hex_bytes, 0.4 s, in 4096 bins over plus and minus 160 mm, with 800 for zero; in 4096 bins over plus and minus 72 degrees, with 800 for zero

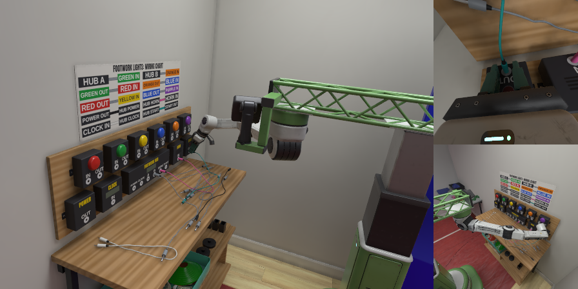R -99 644 1696, -41 90 16, -36 0 -93, 30. Base. Camera 753, 3 33 94, 100 -9 0

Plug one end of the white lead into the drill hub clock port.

8007F17F1800800800AE1800800800
